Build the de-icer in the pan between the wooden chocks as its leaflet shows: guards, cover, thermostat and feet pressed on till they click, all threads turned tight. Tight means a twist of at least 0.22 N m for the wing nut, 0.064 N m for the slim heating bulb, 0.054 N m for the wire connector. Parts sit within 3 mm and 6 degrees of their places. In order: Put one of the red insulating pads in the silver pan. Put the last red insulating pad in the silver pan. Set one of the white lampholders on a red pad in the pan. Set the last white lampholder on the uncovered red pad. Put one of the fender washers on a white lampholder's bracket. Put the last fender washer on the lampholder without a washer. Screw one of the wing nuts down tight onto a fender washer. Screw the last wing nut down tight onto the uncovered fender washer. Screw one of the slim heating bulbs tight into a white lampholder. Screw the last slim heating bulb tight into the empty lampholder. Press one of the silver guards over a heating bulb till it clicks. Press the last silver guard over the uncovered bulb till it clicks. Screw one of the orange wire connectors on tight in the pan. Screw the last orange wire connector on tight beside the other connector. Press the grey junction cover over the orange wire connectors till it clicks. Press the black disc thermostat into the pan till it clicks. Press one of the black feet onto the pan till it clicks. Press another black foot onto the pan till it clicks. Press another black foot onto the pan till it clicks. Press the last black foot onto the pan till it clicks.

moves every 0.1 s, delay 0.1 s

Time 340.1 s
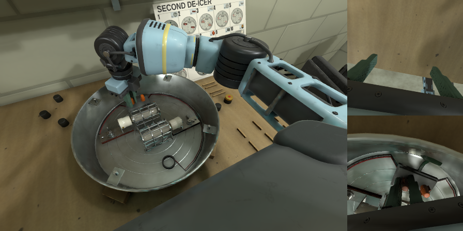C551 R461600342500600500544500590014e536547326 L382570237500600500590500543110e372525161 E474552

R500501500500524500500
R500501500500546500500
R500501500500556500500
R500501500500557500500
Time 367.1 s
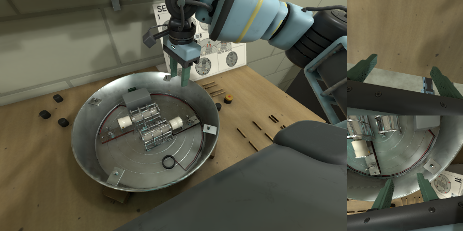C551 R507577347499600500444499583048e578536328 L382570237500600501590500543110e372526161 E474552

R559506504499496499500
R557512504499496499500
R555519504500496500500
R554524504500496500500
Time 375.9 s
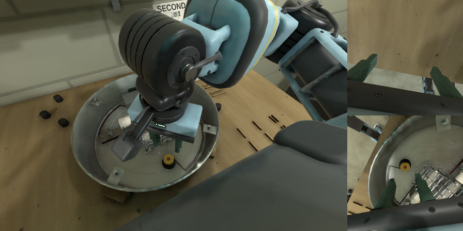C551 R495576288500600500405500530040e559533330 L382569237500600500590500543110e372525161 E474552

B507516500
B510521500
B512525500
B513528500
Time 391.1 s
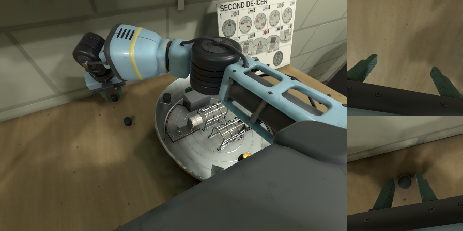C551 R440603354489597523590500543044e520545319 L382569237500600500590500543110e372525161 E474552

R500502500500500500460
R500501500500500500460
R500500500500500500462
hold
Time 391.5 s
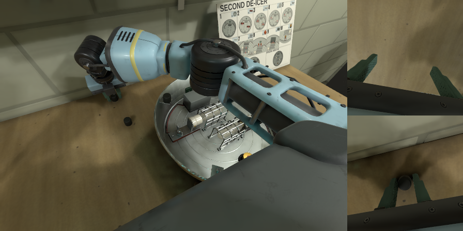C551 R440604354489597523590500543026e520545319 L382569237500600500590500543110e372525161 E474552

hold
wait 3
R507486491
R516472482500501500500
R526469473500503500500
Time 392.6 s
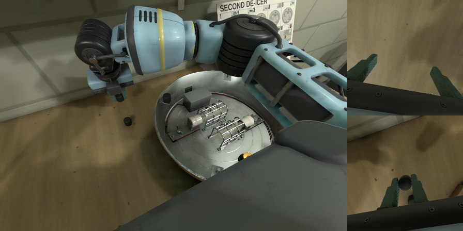C551 R455589339490596524593501536025e538536326 L382569237500600501590500543110e372525161 E474552

R544475469500509499500
R548478472500509500500e535483503
R551483476499510500500
R555490483499511499500
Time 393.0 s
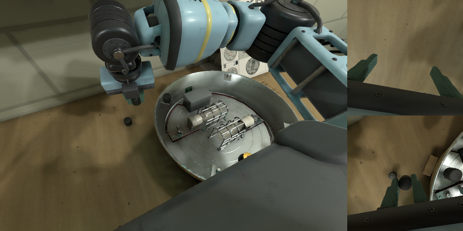C551 R474579325493596526597501524025e553530329 L382570237500600501590500543110e372526161 E474552

R558497489499512499500
R559499498499512499500
R559500506500512499500
R557500516500512500500
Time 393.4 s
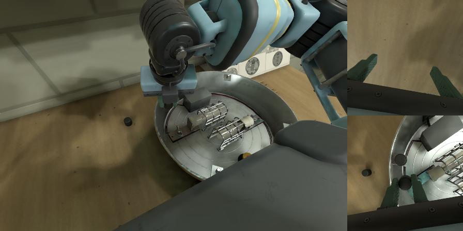C551 R499576320498597526600500507025e574529328 L382570237500600501590500543110e372526161 E474552

R555500524500512500500e556505482
R551499531500511499500e552503480
R547499535500510499500
R543499540500510499500
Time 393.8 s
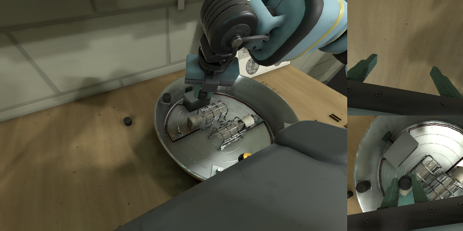C551 R525575332503597526599500488025e603532318 L382569237500600501590500543110e372525161 E474552

R540500543500509500500
R537500545500508500500
R534500546501508500500
R528502541501506499500
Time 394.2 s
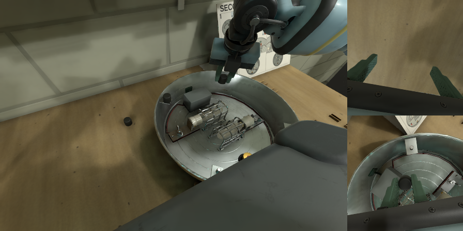C551 R543575351506597524597500474025e612535312 L382569237500600501590500543110e372525161 E474552

R521505533e505500498
R511504519
hold
hold
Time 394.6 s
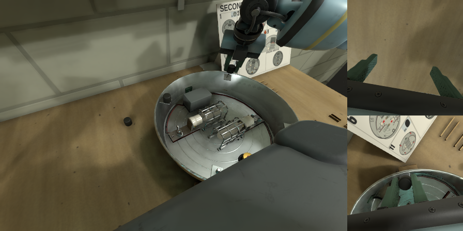C551 R551577362508597525596500471025e613535312 L382570237500600500590500543110e372525161 E474552

hold
hold
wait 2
R499500499
hold
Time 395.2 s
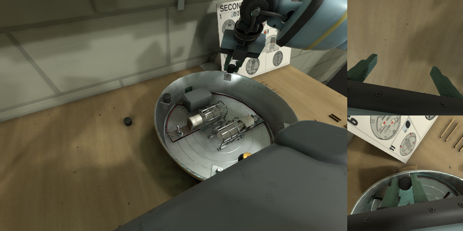C551 R551577362508597525596500471025e613535312 L382570237500600500590500543110e372525161 E474552

R499500500
hold
hold
R498500496499501501500
R497501492
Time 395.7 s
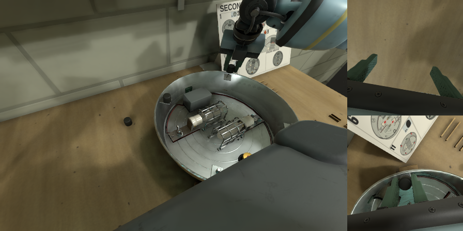C551 R550577362508597525596500471025e613535312 L382570237500600500590500543110e372525161 E474552

R498501494
hold
R500501500
R500502500
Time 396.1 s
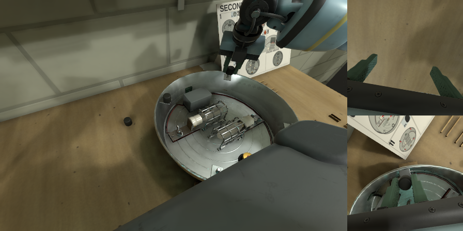C551 R549577360507597524595500470025e613536312 L382570237500600500590500543110e372525161 E474552

R500502500
R500503500
R500504500
R500504500
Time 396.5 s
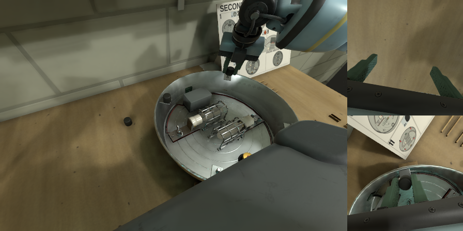C551 R549578360507597524595500470025e613536312 L382570237500600500590500543110e372525161 E474552

R500503500
hold
hold
hold
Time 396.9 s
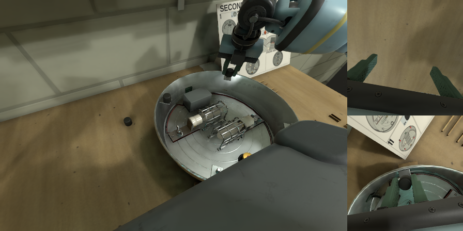C551 R549579360507597524595500470025e613536312 L382570237500600500590500543110e372525161 E474552

R500505500
R500509500
R500509501
R500507501
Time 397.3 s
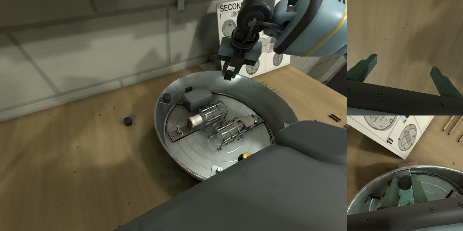C551 R549582360507597524595500470025e614537312 L382570237500600500590500543110e372525161 E474552

R501508501
R501511501
hold
hold
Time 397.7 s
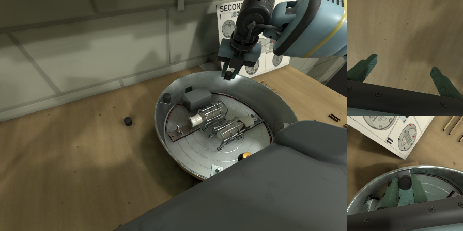C551 R549582360507597525595501470025e614537312 L382570237500600501590500543110e372526162 E474552

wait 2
R500506501
R500503501
R500500500
R500497500
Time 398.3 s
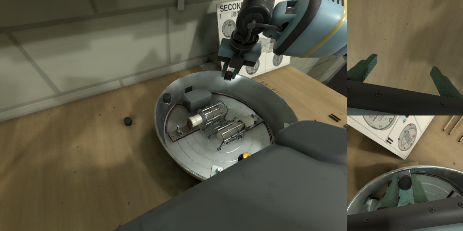C551 R549582360507597524595500470025e614537312 L382570237500600500590500543110e372525161 E474552

hold
hold
hold
R500497500500500500511
hold
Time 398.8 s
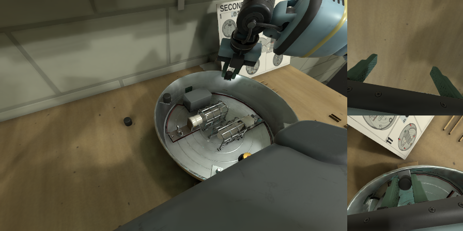C551 R549582360507597524595500470025e614537311 L382569237500600500590500543110e372525161 E474552

hold
hold
R499493498
R497478496
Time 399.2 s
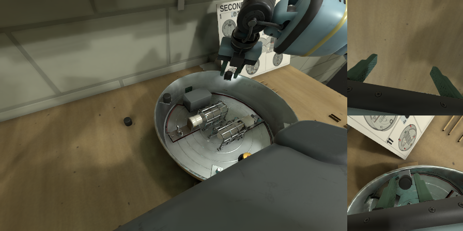C551 R549580360507597524595500470036e613537312 L382570237500600500590500543110e372525161 E474552

R489475488500500500508
R479485477
R471496469499500500500e485492508
R468501466498500501500
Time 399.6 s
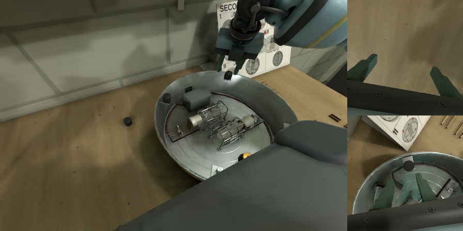C551 R543573353507597524595500470044e611535313 L382570237500600500590500543110e372525161 E474552

R466502465497501501500
R465503465497501501500
R464503466497500501500
R463503467497500501500e467492514
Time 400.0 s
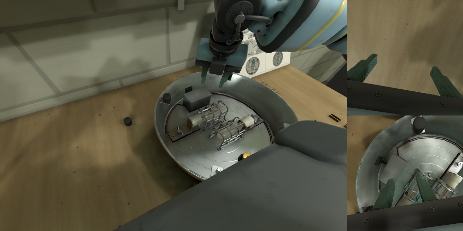C551 R527574337506598521595500469044e602532319 L382570237500600500590500543110e372525161 E474552

R462503468497500501500
R461502469497500501500
R460503471497500501500
R459503473497501501500
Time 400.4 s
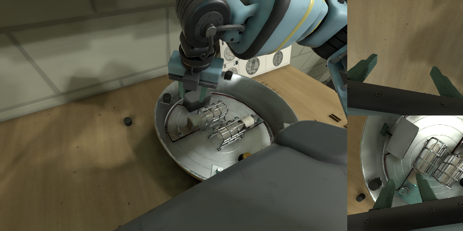C551 R510575323506598517595500469044e585529326 L382569237500600500590500543110e372525161 E474552

R457502476496501502500
R455502479496500502500e454497503
R454503484496500502500e455497501
R452503490495500502500
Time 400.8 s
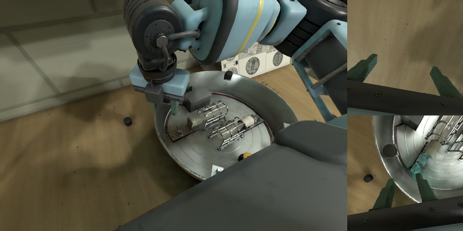C551 R491576313504599511595500468044e565528329 L382569237500600500590500543110e372525161 E474552

R454508498495501502500
R457516505496501502500
R462523513496500502500
R466526521496500502500
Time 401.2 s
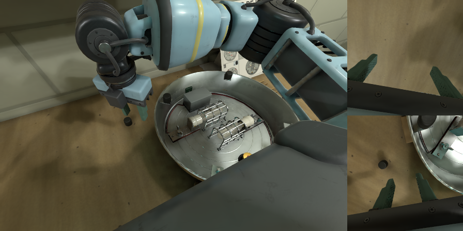C551 R471581313502600504594500467044e547531328 L382570237500600500590500543110e372525161 E474552

R472528525497500502500
R479528524498500501500
R487521518
R495510508
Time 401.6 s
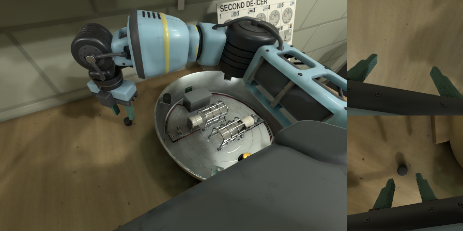C551 R459593323501600499594499466044e537539326 L382570237500600500590500543110e372525161 E474552

hold
R501500501
hold
hold
hold
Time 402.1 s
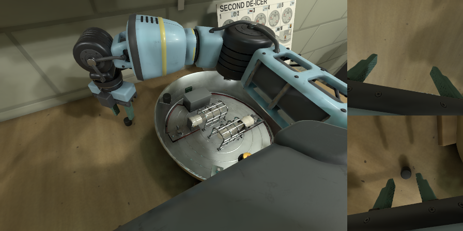C551 R459594324500600500594500466044e536540326 L382570237500600500590500543110e372525161 E474552

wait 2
R502510501500500501500
R503519501
R503521501
R501517501500501500500
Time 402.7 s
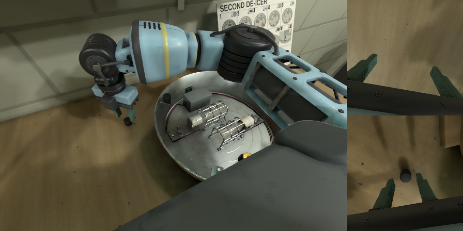C551 R460598324499600500594500467044e537542327 L382570237500600500590500543110e372525161 E474552

R500512500
R500508499
R500504500
R500502500500500500460
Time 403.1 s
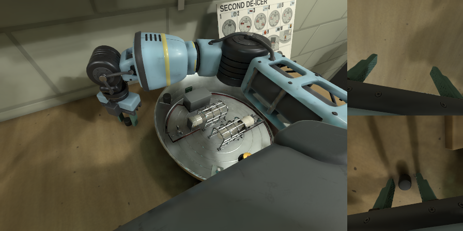C551 R460604324500600500594500466044e537546326 L382570237500600501590500543110e372525161 E474552

R500500500500500500460
R500500500500500500463
hold
hold
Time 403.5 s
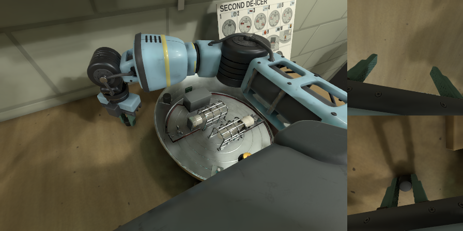C551 R460605324500600500594500466025e537546326 L382570237500600500590500543110e372525161 E474552

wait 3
R500486500
R500475500
R500481500
hold
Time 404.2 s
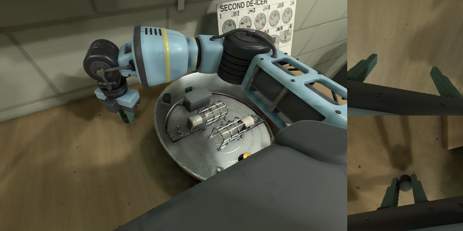C551 R460599324499600500594501466025e538543327 L382570237500600500590500543110e372525161 E474552

R500500500
hold
B499500500
B491500500
B477500500
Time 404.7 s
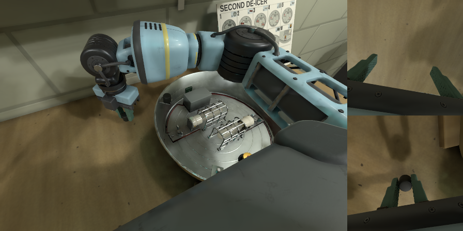C551 R460598324500600500594500466025e538542326 L382570237500600500590500543110e372525161 E474552

B462500500
B451501500
B447501500
B450501500
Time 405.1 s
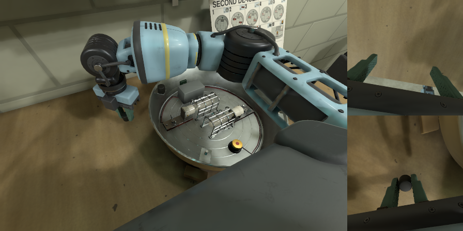C551 R460598324500600500594500466025e537542326 L382570237500600500590500543110e372525161 E474552

B460500500
B474500500
B490500500
hold
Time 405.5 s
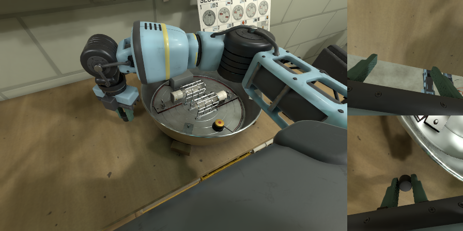C551 R460597324499600500594501466025e537542328 L382569237500600501590500543110e371526162 E474552

hold
hold
hold
hold
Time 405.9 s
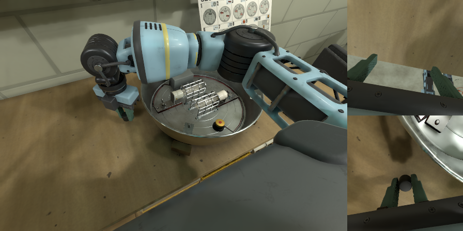C551 R460598324500600500594500466025e538542326 L382570237500600500590500543110e372525161 E474552

hold
hold
R507483498
R515466495
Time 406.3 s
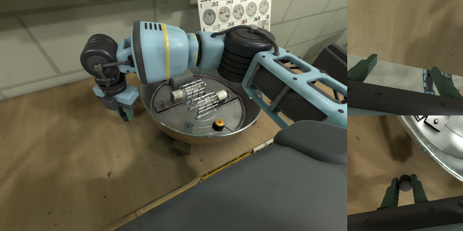C551 R460598324500600500594500466025e538542326 L382570237500600500590500543110e372525161 E474552

R521457493500499500500
R526458492
R535468490500499499500
R543482487500499499500
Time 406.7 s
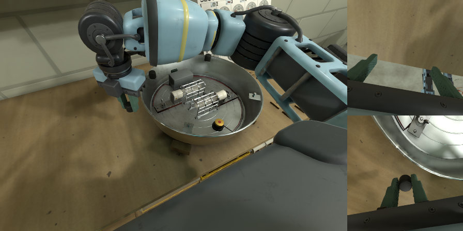C551 R468581321499600500594501467025e546534328 L382570237500600501590500543110e372525161 E474552

R549493486499498500500
R553499485499498499500
R554501484500499499500e550500498
R552502484500498499500e549500495
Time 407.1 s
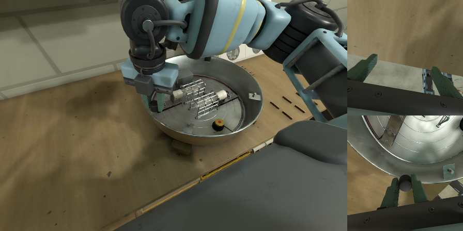C551 R489576315499600500595501469025e565533329 L382570237500600501590500543110e372526161 E474552

R545504486e541502493
R535506489
R519505494
hold
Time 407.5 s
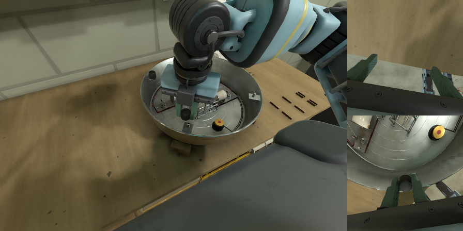C551 R509577309500600501596501471025e583534327 L382570237500600501590500543110e372526161 E474552

R500500500
hold
R500500499
R498500495500499500500
